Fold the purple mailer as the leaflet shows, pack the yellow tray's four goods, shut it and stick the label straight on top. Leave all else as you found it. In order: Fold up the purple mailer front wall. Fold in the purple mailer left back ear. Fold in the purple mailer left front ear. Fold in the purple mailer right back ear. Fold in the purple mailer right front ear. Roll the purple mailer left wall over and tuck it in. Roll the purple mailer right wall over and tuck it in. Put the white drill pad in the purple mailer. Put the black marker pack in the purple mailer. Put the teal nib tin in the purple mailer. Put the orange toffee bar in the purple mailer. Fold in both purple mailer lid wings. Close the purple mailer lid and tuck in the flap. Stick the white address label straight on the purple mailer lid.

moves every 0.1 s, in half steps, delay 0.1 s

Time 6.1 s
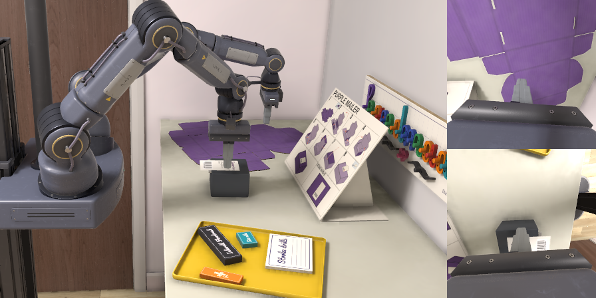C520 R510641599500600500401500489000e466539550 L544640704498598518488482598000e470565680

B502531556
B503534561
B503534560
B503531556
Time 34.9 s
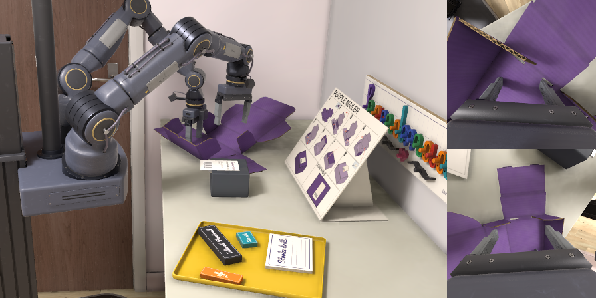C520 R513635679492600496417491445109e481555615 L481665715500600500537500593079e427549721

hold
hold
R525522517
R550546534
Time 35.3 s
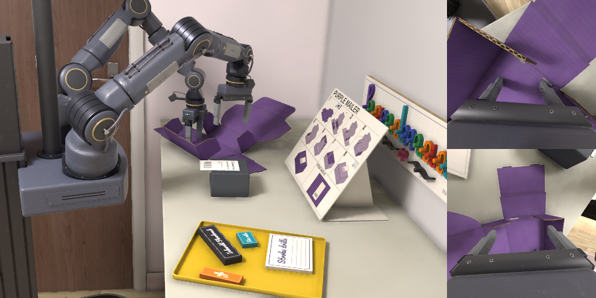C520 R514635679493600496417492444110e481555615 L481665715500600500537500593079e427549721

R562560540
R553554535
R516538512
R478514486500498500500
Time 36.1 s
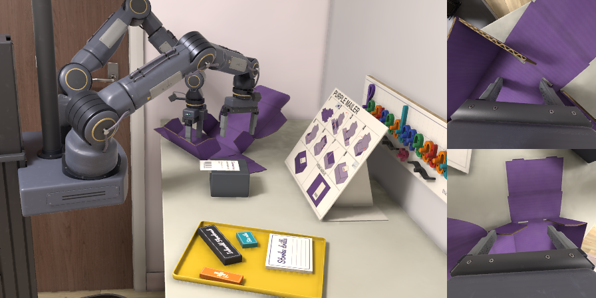C520 R518646682493600495418491444110e484565622 L481665715500600500537500593079e427549721

R463494475499500503500
R463498475
R464502474496500506500
R468506477496500506484
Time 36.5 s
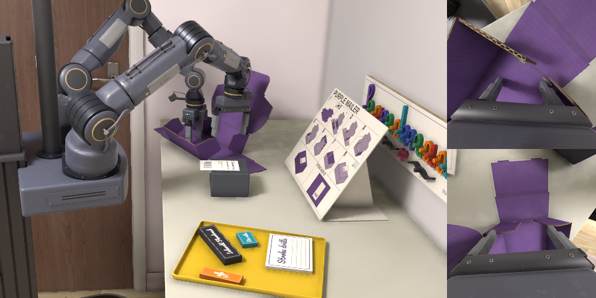C520 R511645677492600495418491444110e483558616 L481665715500600500537500593079e427549721

R488512492504500494500
R507516506511500484500
R510512507
R503512501503500497468
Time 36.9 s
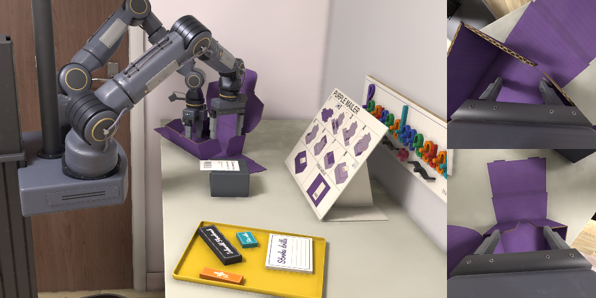C520 R509646677497600499417497444094e481554613 L481665715500600500537500593079e427549721

R500516500503500497500
R501514497506500493500 L498514496
R501512497505500491500 L496478495500496500500
R498514496505500491500 L492436493500492500460
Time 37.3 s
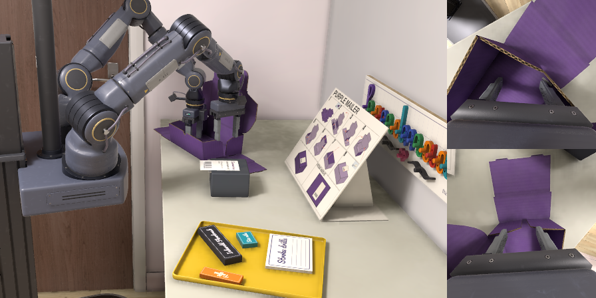C520 R510647677501600501417501444062e481553613 L481664715500600500537500593080e427549721

R497518497506500493500 L490402493501484497460
R496520495504500494500 L485400500500474500460
L473414523500470500460
R496520495 L458438549500468500460
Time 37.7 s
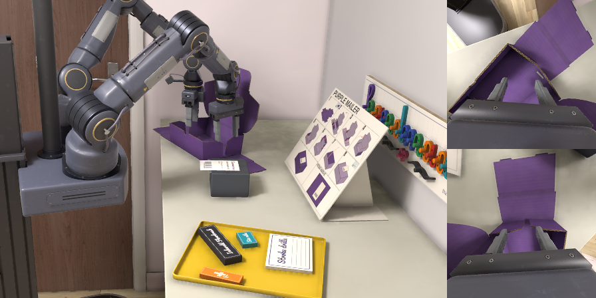C520 R510647677507600505417508444061e479550612 L478645715500600500523500597051e418540717

L447464572500468500460
R496520495 L445486582500468500460
L447502583500470500500
L448510585500470500500
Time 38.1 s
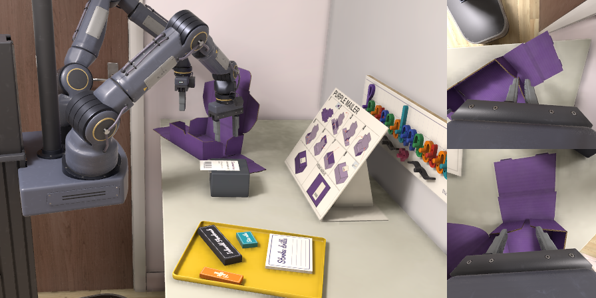C520 R510647677507600505417508444061e479550612 L467639731500600500500500600005e406535717

L455524581500470500500e486514528
L460540582501470502500
L464552582501470502500
L468552576500468500500
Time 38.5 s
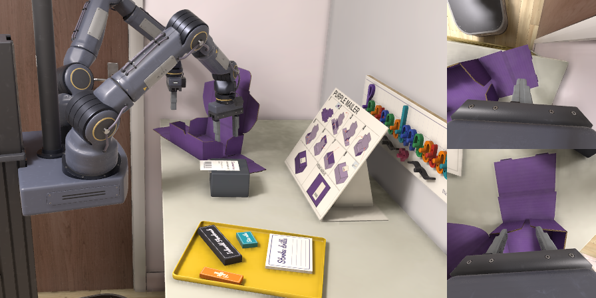C520 R510647677507600505417509444061e479550612 L458646750500600500477500597000e402537723

L477540556502470499500
L485526535502474499500
L492512517502484499500
L496504506500492500500
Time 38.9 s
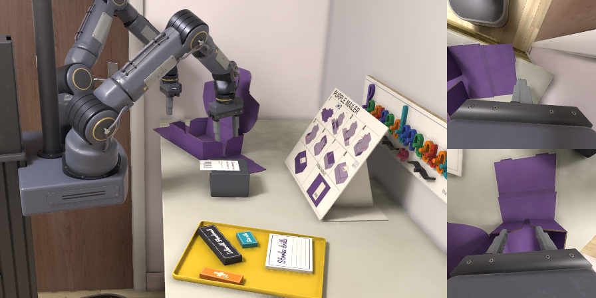C520 R510647677507600505417509444061e479550612 L453654761500600500458500591000e404542728

L498500501
hold
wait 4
L500498496
hold
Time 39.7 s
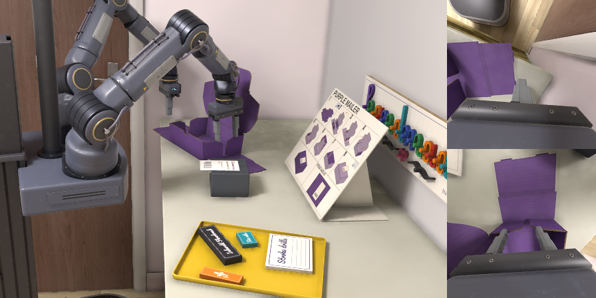C520 R510647677507600505417509444061e479550612 L453654761500600500456500590000e405543729

hold
hold
R496526495 L498522496
R496530495 L499542494
L499546494
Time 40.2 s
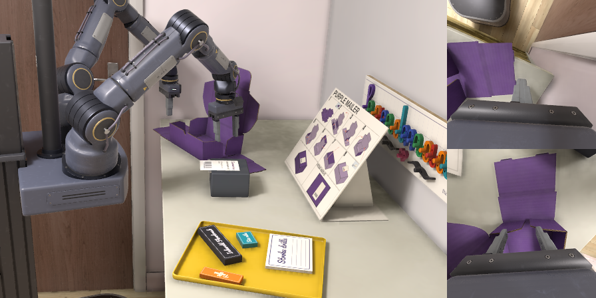C520 R510648677507600505417509444061e479550612 L453656761500600500456500590000e405544729

L499536494
L500524496
L500516496
L505508491
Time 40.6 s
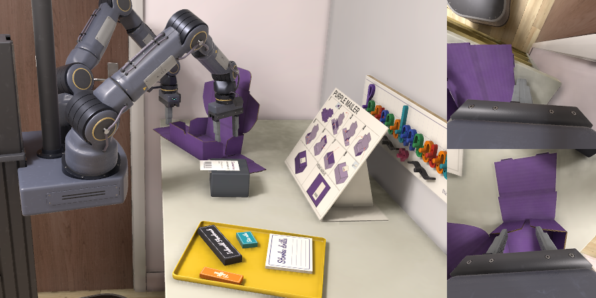C520 R510648677508600505417509444060e479550612 L453664760500600500456500590000e409548732

L509504485
L507498486
L504496489501502497500
L505488491510502487500
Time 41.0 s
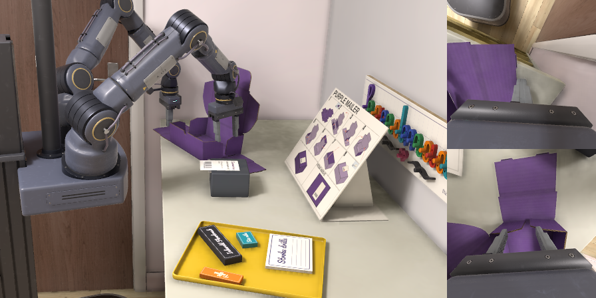C520 R510648677508600505417509444060e479550612 L454665759500600500456500590000e410548731

L506482489517502475500
L508474488520500467500
L509472485519502465500
L511470484520502467500
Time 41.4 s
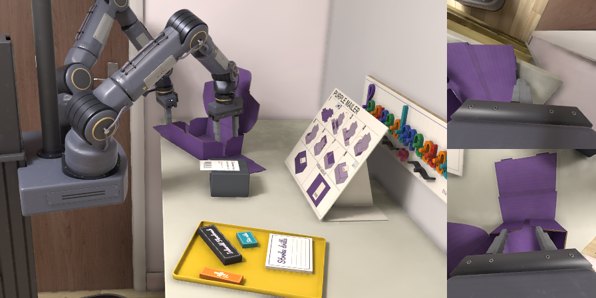C520 R510648677508600505418510444061e479550612 L454662758515598512455496589000e405542727

L513464481518500468500
L521440469514496472500
L529416456510492474500
L537414440503488481500
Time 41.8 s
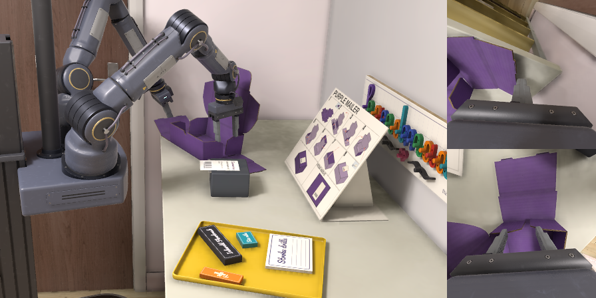C520 R510648677508600505418509444060e479550612 L456654756535590525453494588000e402534718

L543432430493484490540
L552448420493488494540
L551462423497496497540e511482442
L535478447500500500540e506490464
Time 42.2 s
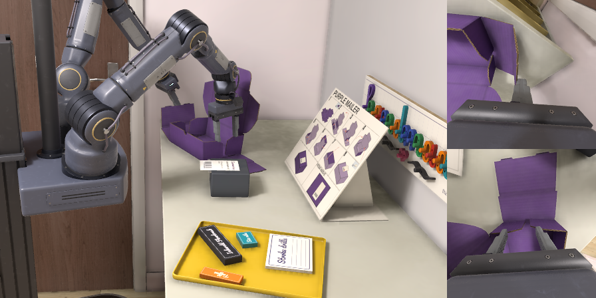C520 R510648677508600505417509444061e479550612 L463640744541587529444499583000e401525702

L515490476500500500540e502496486
L504496494500500500540e498498496
L501498497500502500540e498500501
L499500498500502500530
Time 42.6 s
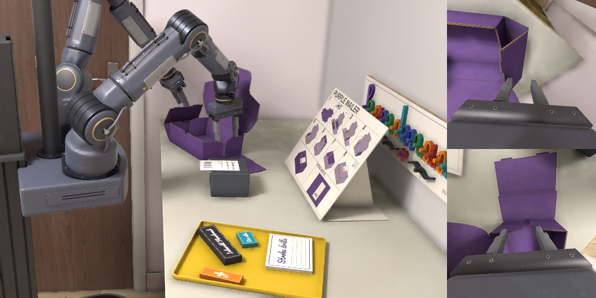C520 R510648677508600505417509444061e479550612 L469635735541587529444499583046e401524697

L499500498
hold
hold
L528504464
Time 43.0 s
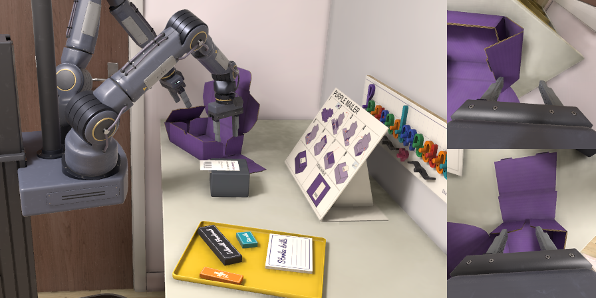C520 R510648677508600505417509444061e479550612 L469635735541587528444499583076e401524697

L552512431
L556530425
L538548443
L517558470
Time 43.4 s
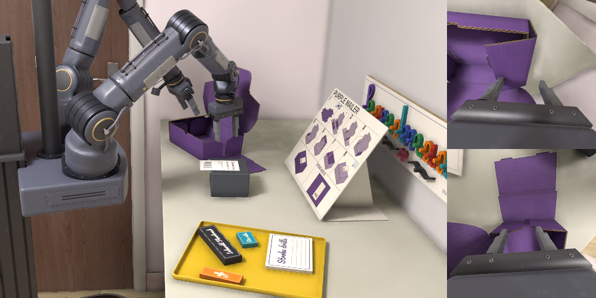C520 R510648677508600506417509444061e479550612 L479640723541587528444499583076e412525688

L501562493
L491560510
L487556519498500501460
R496530495 L493552518498500501460
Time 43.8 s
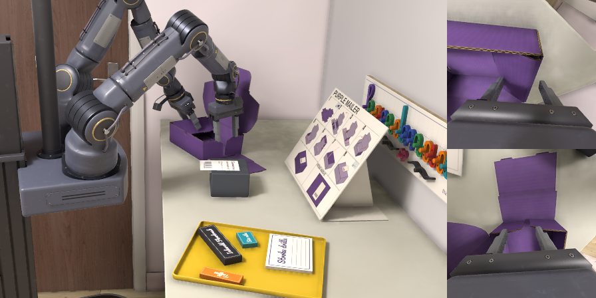C520 R510648677508600505417509444060e479550612 L479653723541586529444500583076e427531682

L499546513500502500460
L501528508500502500460
L500510504500500500474
hold
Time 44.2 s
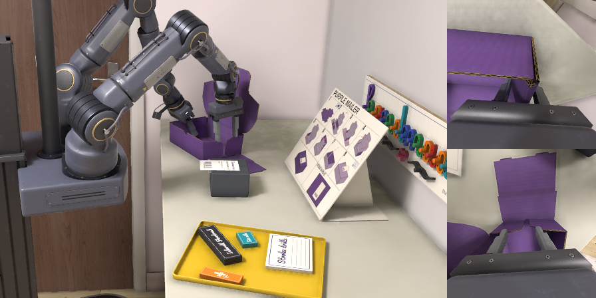C520 R510648677507600505417509444060e479550612 L479661725542587527445501583037e436538684

L501498502503500501470
hold
hold
hold
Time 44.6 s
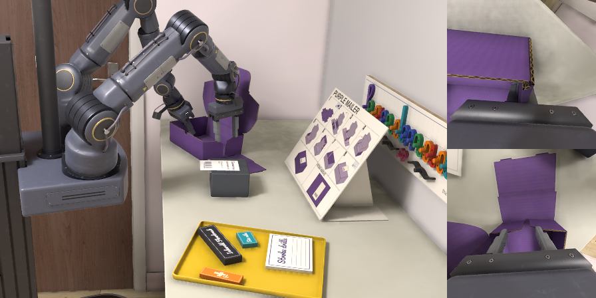C520 R510648677507600505417509444060e479550612 L478661726541587528444500583010e436538684

L503498497
L503504497
L505508496
L505508496
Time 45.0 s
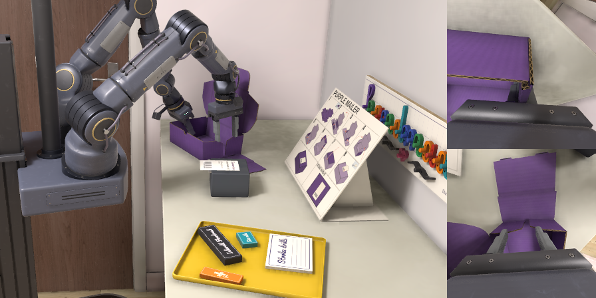C520 R510648677507600505417509444060e479550612 L478661726541587528444500583009e436538685

hold
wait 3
L505522496
L505532496
L505534496
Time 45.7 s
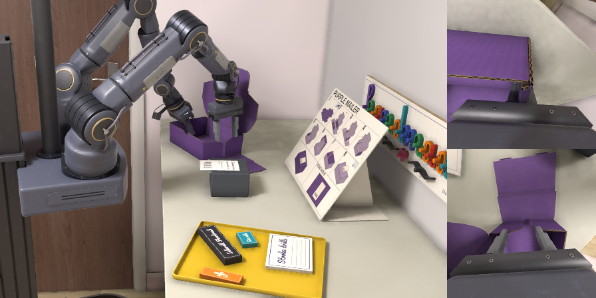C520 R510648677507600505417509444060e479551612 L478661726541587528444500583009e437538685

hold
hold
hold
hold
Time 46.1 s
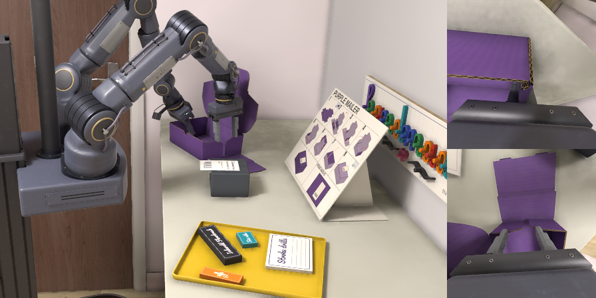C520 R510648677507600505417508444060e479551612 L478661726541587528444499583009e437539685

hold
L505532496
hold
hold
hold
L505528496
L505526496
hold
hold
hold
L505528496
L505532496
hold
hold
hold
L504532498
L500532500
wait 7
L499532503
L498532505
hold
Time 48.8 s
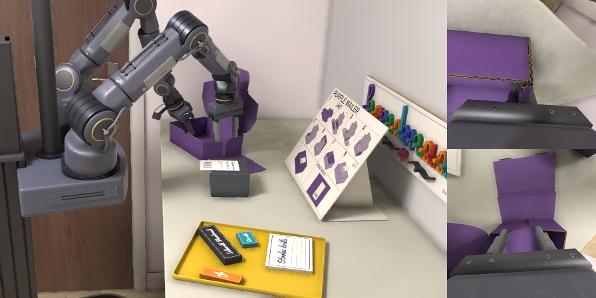C520 R510648677507600505417508444060e479551612 L478661726541587528444500583009e437539685

hold
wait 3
L501502502500500500500
hold
hold
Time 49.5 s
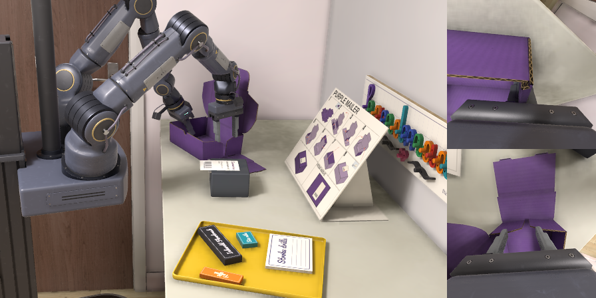C520 R510648677507600504417508444060e479551612 L478661726541587528444500583009e436538685

L501502502
hold
L500500500
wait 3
L500502500500500500503
L499514503
L497530503
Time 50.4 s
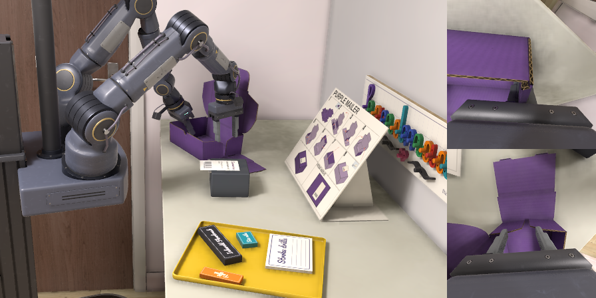C520 R510648677507600504417508444060e479550612 L478661726541587528444500583009e436538685

L497534503
hold
hold
hold
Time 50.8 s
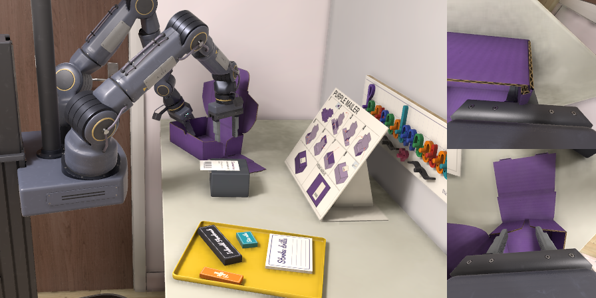C520 R510648677507600505417508444060e479551612 L478663726540588527444500583012e437539687

hold
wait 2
L501526506
L501530506
L501532506
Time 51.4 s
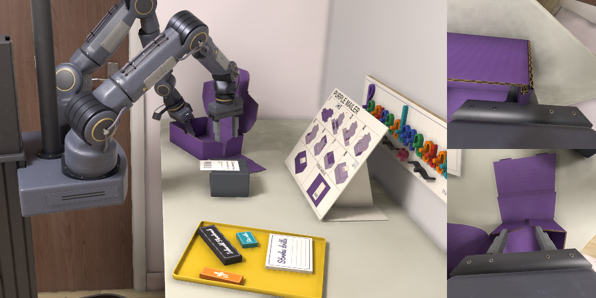C520 R510648677507600505417508444060e479551612 L478663726539588526445500583012e436539688

L501536506
hold
hold
hold
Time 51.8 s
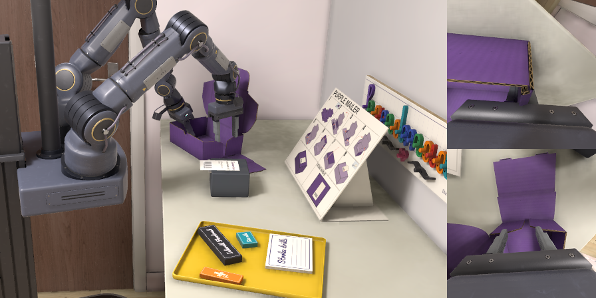C520 R510648677507600505417508444060e480551612 L478663725539588526445500583012e436539688

L501516506506500493497
L501500506
L501498506
hold
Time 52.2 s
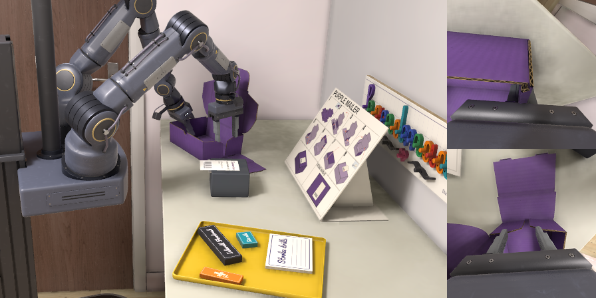C520 R510648677507600505417508444060e479551612 L478662726540588527444500583009e436538687

L501504506503500497497
hold
L501514506
L501524506
L501534506
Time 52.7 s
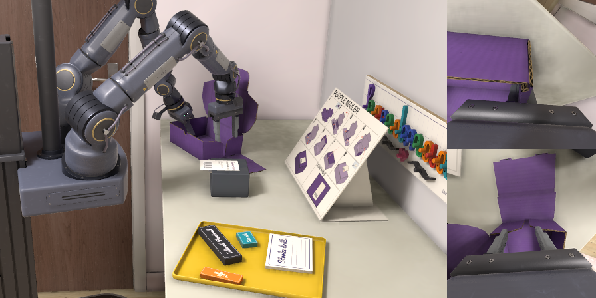C520 R510648677507600505417508444060e479551612 L478662726540588527444500583009e436538687

L501542506
L501544506
hold
R502502504500500500500 L502502504500500500500
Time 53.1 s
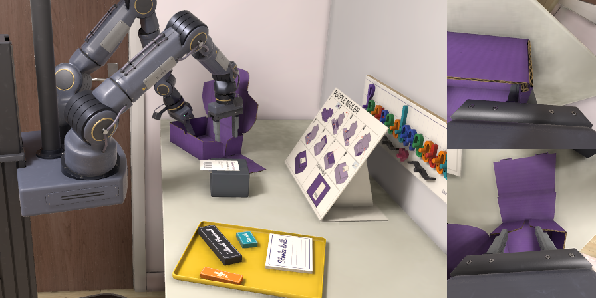C520 R510648677507600505417509444060e480551612 L478662726540588527444500583009e436539687

hold
hold
hold
hold
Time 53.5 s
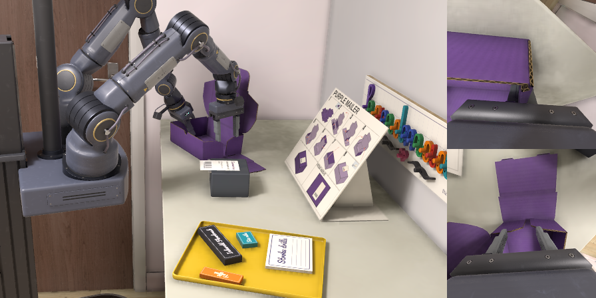C520 R511648678507600504417508444062e479551612 L478662726540588526445500584009e435538688

hold
L497506499
L497508499
hold
hold
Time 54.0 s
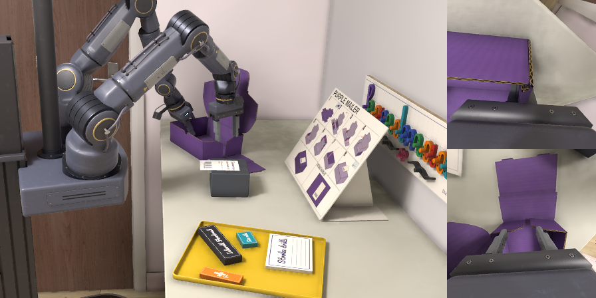C520 R510647677507600505417508444062e479550612 L478662726540588526445500584009e435538688

L497512499
L497516499
L497520499
L497522499
L497526499
L497530499
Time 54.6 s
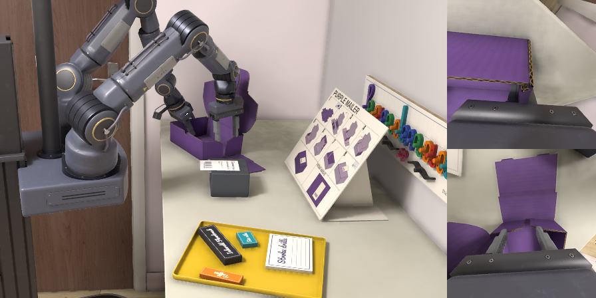C520 R510647677507600505417508444062e479550612 L478662726540588526445500584009e436538688

hold
hold
hold
L496532502500498500503
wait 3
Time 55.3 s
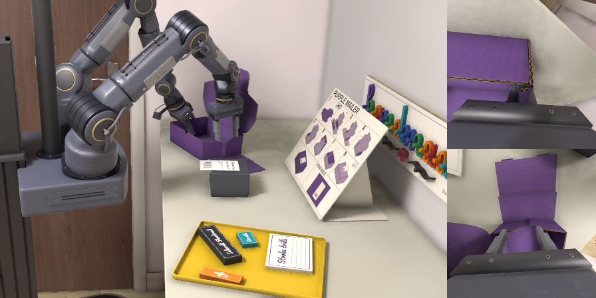C520 R510647677507600505417508444062e479551612 L478662726540588526445500584009e436538689

hold
hold
hold
R501474502 L503518503504498494495
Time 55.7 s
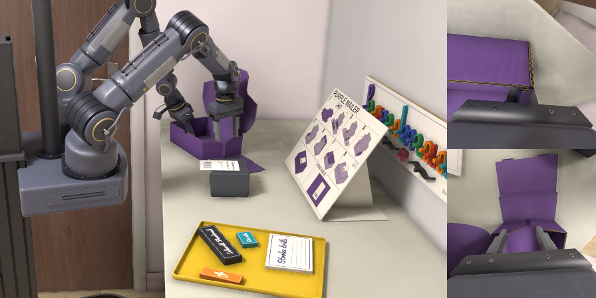C520 R510648677507600505417508444062e479551612 L478663726537589525445500584012e435538690

R497450499 L504514500
R483456490
R472480477500502500500 L504514500
R485494467500514500500
